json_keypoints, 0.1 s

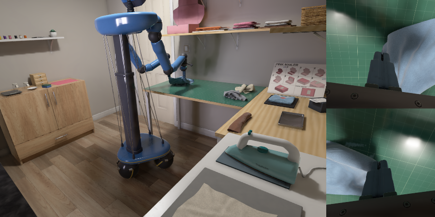R 579 -161 928, 9 4 -100, -90 -42 -10, 3. L 524 14 928, 10 -1 -99, 99 -9 10, 2. Base. Camera -1194 -1401 1380, 70 62 -36, 65 -76 -6
{"right": {"points": [568.2, -165.8, 1047.4, 589.3, -156.2, 929.1, 568.7, -165.9, 926.9]}, "left": {"points": [511.6, 15.2, 1046.9, 534.6, 13.5, 928.6, 512.9, 15.4, 926.4]}, "base": [0.0, 0.0, 0.000]}

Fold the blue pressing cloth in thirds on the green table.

{"right": {"points": [567.6, -165.9, 1068.1, 589.3, -155.9, 949.8, 567.2, -166.3, 947.4]}, "left": {"points": [511.9, 15.2, 1067.6, 534.7, 13.5, 949.3, 513.3, 15.4, 947.1]}, "base": [0.0, 0.1, 0.000]}
